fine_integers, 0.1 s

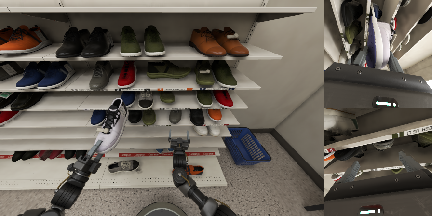R 592 -121 732, 99 -10 0, 10 99 0, 110. L 413 298 875, 92 -35 19, -19 4 98, 53. Base. Head 0 42. Camera 134 0 1374, 74 0 -67, 0 -100 0
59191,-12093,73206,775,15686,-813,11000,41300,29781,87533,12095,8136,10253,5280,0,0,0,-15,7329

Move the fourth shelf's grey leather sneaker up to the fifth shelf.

59101,-10475,73296,784,15691,-807,11000,41218,35886,87484,11887,8034,10506,4289,0,0,0,-1,7326
